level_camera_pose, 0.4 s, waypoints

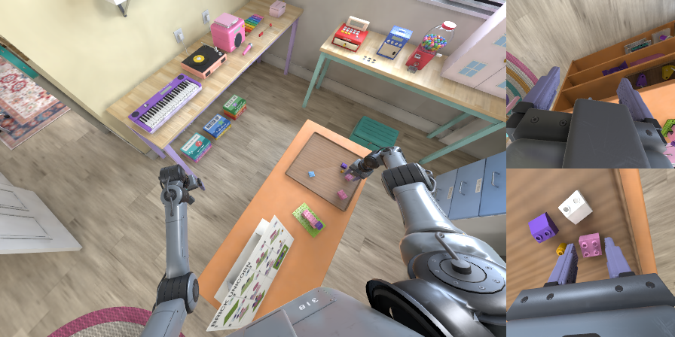R 567 908 355, 0 100 0, 64 0 -76, 44. L -286 769 221, 0 100 0, 92 0 39, 94. Base. Camera 1728, 0 91 40, 100 0 0
R642727339500600500564500424044 L429692305500600500592500539094 B500500500

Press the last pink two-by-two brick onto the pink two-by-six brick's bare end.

R645728348511598515565504424044 L428692305
